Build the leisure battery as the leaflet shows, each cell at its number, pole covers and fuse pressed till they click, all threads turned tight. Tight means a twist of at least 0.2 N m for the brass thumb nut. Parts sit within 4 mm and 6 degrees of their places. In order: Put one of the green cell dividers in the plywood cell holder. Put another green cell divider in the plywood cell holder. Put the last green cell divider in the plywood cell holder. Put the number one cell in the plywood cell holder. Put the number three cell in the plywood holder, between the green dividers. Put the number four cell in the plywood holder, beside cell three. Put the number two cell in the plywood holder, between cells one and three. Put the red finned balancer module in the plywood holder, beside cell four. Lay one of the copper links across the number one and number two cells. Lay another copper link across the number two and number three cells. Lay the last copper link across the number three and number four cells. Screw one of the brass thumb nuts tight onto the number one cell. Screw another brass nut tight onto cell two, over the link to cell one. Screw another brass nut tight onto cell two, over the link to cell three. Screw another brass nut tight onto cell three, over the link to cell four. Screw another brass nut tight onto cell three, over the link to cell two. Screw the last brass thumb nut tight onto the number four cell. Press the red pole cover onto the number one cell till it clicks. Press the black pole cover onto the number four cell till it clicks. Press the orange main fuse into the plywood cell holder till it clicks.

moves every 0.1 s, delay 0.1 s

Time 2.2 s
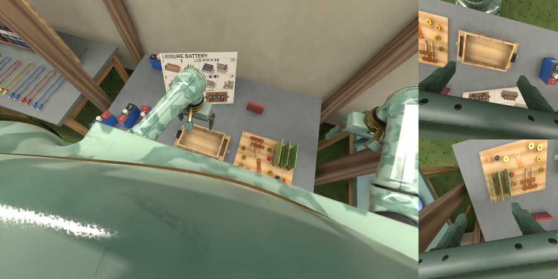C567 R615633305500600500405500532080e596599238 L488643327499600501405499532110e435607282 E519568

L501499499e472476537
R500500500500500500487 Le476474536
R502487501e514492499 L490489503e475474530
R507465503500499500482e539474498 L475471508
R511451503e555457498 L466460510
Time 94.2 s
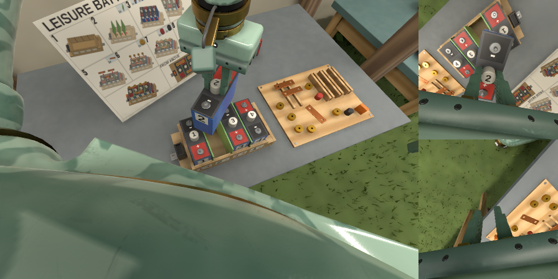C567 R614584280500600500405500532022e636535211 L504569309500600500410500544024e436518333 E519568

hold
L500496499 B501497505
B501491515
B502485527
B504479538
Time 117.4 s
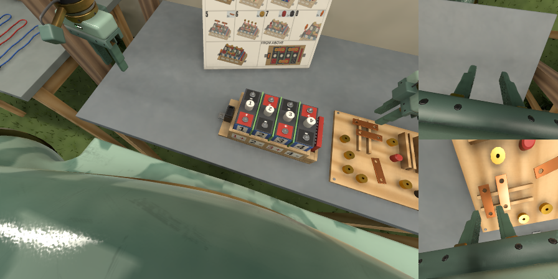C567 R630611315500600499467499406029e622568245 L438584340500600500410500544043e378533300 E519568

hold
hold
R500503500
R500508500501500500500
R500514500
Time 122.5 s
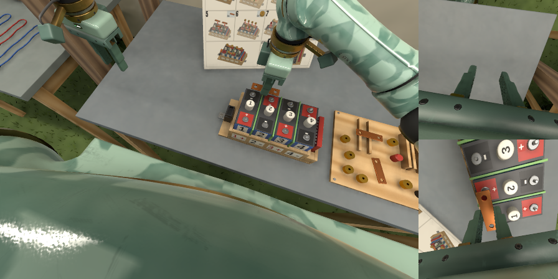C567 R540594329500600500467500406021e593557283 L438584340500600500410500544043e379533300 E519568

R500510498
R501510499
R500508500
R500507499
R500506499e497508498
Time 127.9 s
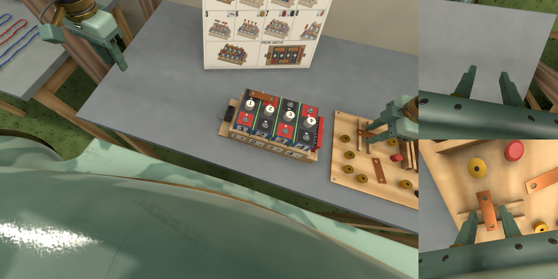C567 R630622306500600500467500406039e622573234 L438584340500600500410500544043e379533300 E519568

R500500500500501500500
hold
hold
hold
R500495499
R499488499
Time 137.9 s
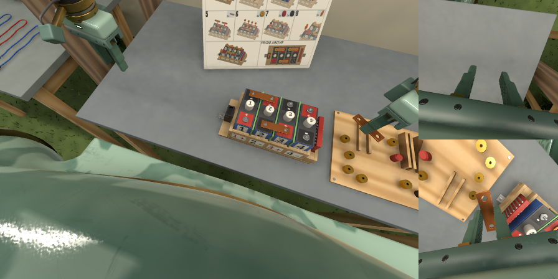C567 R597590299500600500417500444021e632548237 L438584340500600500410500544043e379533300 E519568

R450489533500470500500e473504554
R451496532500471500500e469510550
R456503529501474500500
R470516520501481500500
R484525510501490501500
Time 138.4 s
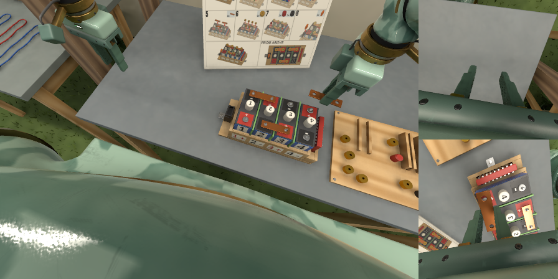C567 R571586316501600499458499409021e618550265 L438584340500600500410500544043e379533300 E519568

R494523503501496501500
R499515500
R501507500
hold
hold
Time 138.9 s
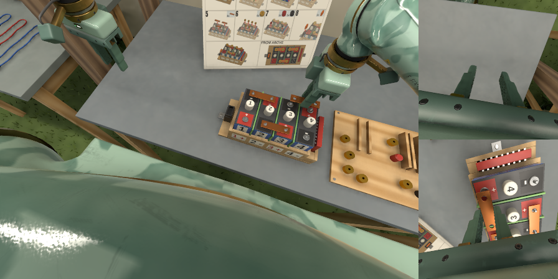C567 R567595319500600500467500406021e613558267 L438584340500600500410500544043e378533300 E519568

R500500499
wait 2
R500502499500501500500
R500506499
R501509499
R500509499
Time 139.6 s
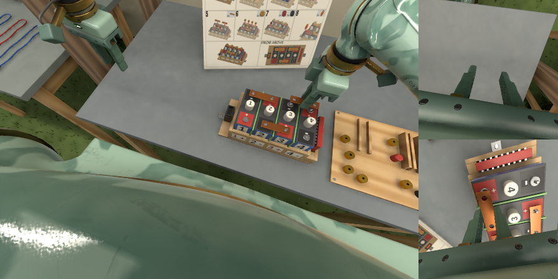C567 R567596319500600500466500406021e613559266 L438584340500600500410500544043e379533300 E519568

R500508499501501500500
R500508499
R500506500e497508498
R500504500
hold
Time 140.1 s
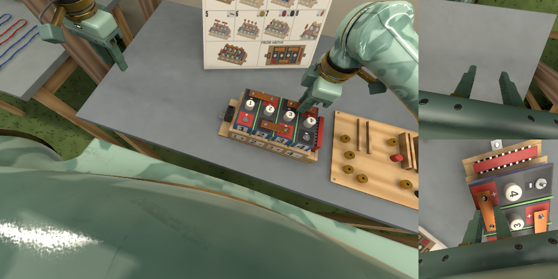C567 R567601319500600501465501406021e612563265 L438584340500600500410500544043e378533300 E519568

hold
R500501500500500500510
R500501500500500500509
hold
hold
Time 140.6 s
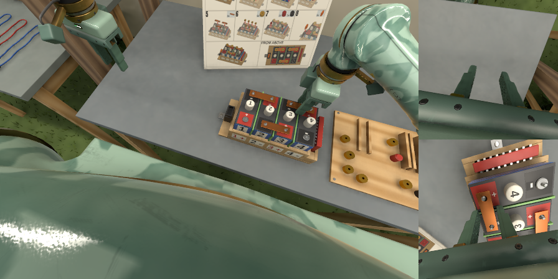C567 R567602319500600500465500406030e612564265 L438584340500600500410500544043e379533300 E519568

R500496499
R500492499
R501484499500499500500
R503474499500497500500
R512470495500489499503
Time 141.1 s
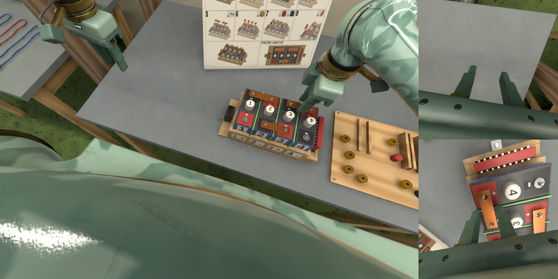C567 R567598319500600501466501406030e613561265 L438584340500600500410500544043e379533300 E519568

R526474489500476500500
R539482485499464500503
R546493482499457500500e522498469
R548505482499455500500e521504463
R546519482500456500500e514516462
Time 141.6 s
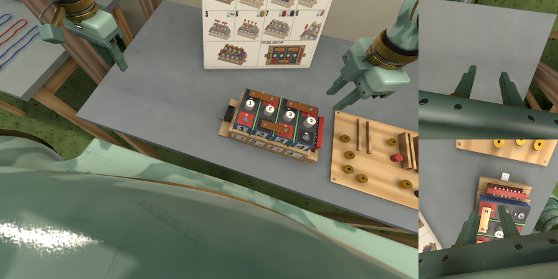C567 R582587313500600500514500401036e622554256 L438584340500600500410500544043e378533300 E519568

R543530483500459499505e506527464
R540536485500462499500e499533467
R535535488500467499500e494533472
R528534489500473499500e490531478
R519529492500482499500
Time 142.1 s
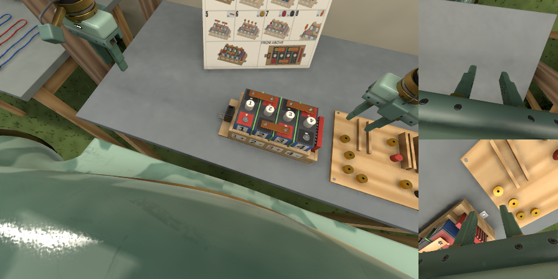C567 R605602305499600500577501436041e624568238 L438584340500600500410500544043e378533300 E519568

R510521496500491499500
R503511499500496499500
hold
R499500500
hold
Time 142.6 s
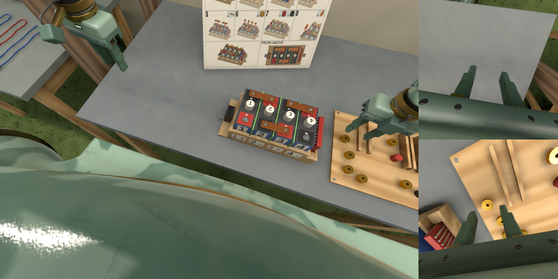C567 R610612303500600500587500451041e621576234 L438584340500600500410500544043e379533300 E519568

hold
R499504500
R499509500
R499515499500501501500
R499519499
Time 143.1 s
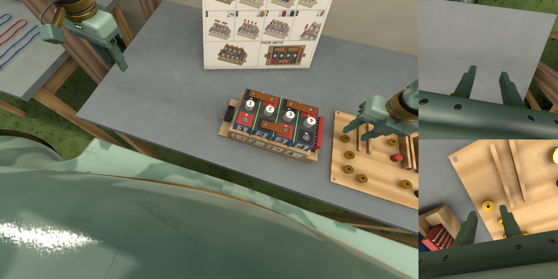C567 R610614303500600500587500451041e620577234 L438584340500600500410500544043e379533300 E519568

R499520500
R499517500501500500500
R500511500
R500506499
R500502500
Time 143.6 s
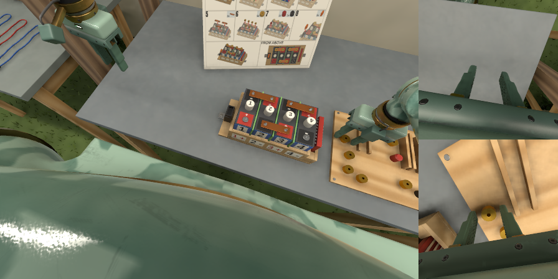C567 R610623303499600500587501450041e616582232 L438584340500600500410500544043e379533300 E519568

hold
hold
R500499499500500500460
hold
hold
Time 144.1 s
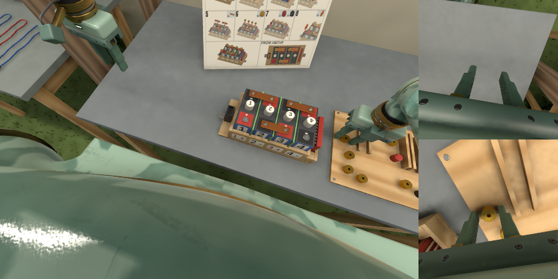C567 R610623303499600500587501450025e616583232 L438584340500600500410500544043e379533300 E519568

hold
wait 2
R500494500
R499487500e503495503
R497475501500498500500e508488506
R493466502500495500500e513480510
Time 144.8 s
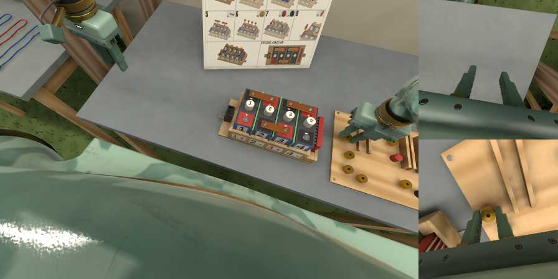C567 R609620303499600500587501450024e617582232 L438584340500600500410500544043e378533300 E519568

R483459506500489500500
R473456510500483500500e514467524
R465455512499478500500e511462531
R460455513499475500500e507460535
R457457515500473501500e501460538
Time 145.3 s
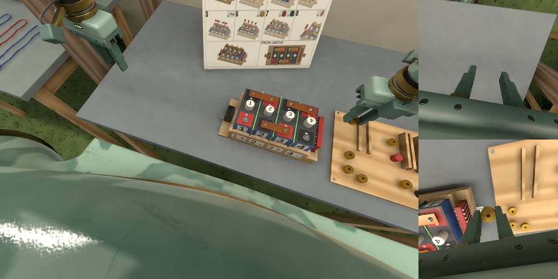C567 R597597307500600500597500477024e623567242 L438584340500600500410500544043e378533300 E519568

R454461517500472501500e494462540
R449471518500469501500e485468542
R445480520500465500500e476478544
R443489521500464500500e469487543
R442494521500464500500e463496541
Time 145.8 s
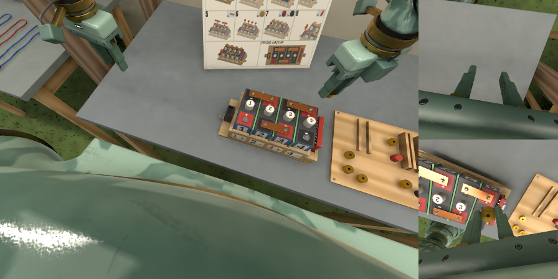C567 R570582317500600500594500534024e618549264 L438584340500600500410500544043e379533300 E519568

R441499521500463501500e459499538
R442503521501464501500e456505533
R446508520501466501500e455509528
R453514517501471501500e459513521
R468523511501480501500
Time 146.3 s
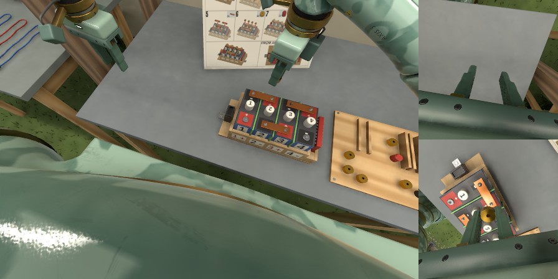C567 R541583328500600499555500584024e596549283 L438584340500600500410500544043e379533300 E519568

R483528506501489500500
R493524502
R498514500
R500506499500500501500
hold
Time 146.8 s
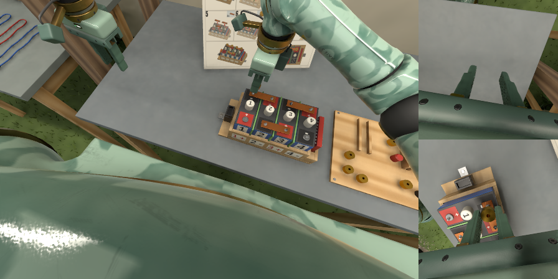C567 R534594331500600500542500591024e587558285 L438584340500600500410500544043e379533300 E519568

R500500500
hold
hold
R500502499
R500505499
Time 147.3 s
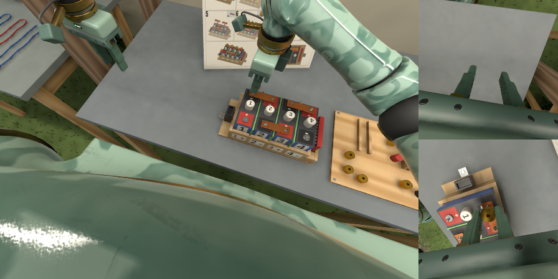C567 R534594331500600500542500591024e587559285 L438584340500600500410500544043e379533300 E519568

R500508499
R499509499
R499508499
R500505500
hold
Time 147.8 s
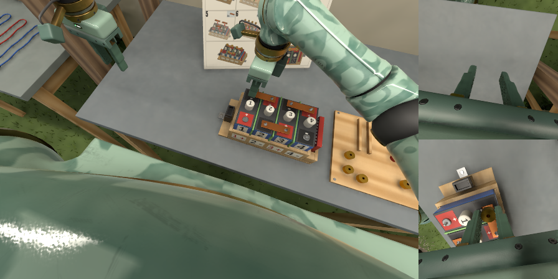C567 R534598331500600500542500591024e586562284 L438584340500600500410500544043e379533300 E519568

hold
hold
R500501499500515500500
R500501499500531500500
R500501499500542500500
R500500499500548500500e504489502
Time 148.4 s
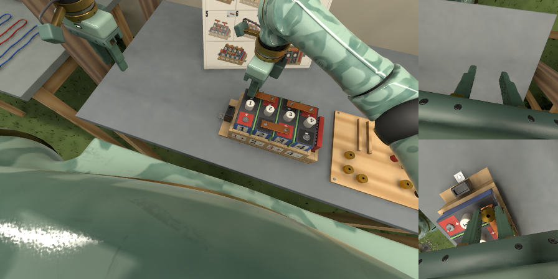C567 R534599331500600500561500579024e587560284 L438584340500600500410500544043e379533300 E519568

R500500499500552500500
R500500499500552500500
R499500499500552500500
R499501499500552500500
R499501499500552500500
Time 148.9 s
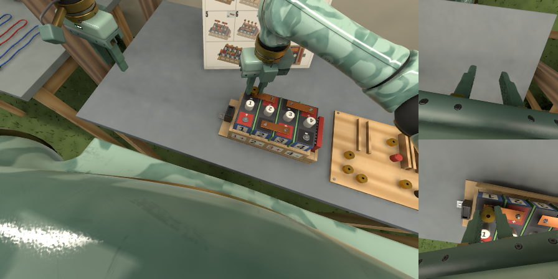C567 R534599331500600500600500498023e589553286 L438584340500600500410500544043e379533300 E519568

R499501499500550500500e502490502
R499501499500541500500
R499501499500530500500
R499501499500516500500
hold
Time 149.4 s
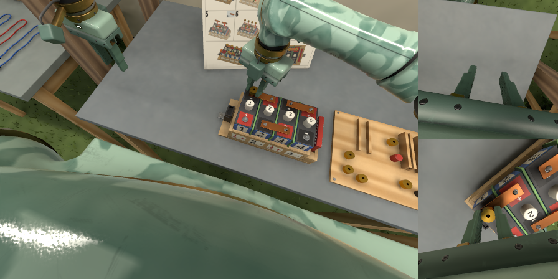C567 R534599331500600500568500427023e591547287 L438584340500600500410500544043e378533300 E519568

hold
R499501499500516500500
R499501499500535500500
R499501499500548500500
R499501499500555500500
